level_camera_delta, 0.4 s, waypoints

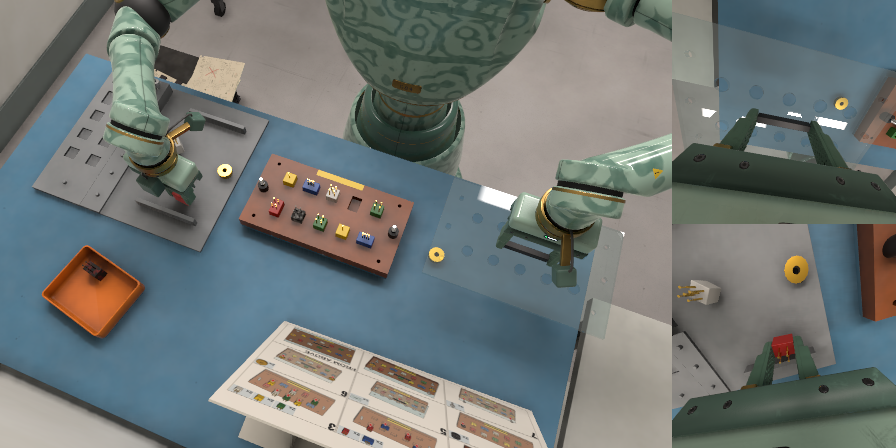R -286 807 400, 0 100 1, 88 0 -47, 27. L 290 733 265, 0 100 0, -93 0 37, 69. Base. Camera 1671, -1 92 39, 100 1 0

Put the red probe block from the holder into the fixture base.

R527439499500483500474 L500499500500500500490 B500500500
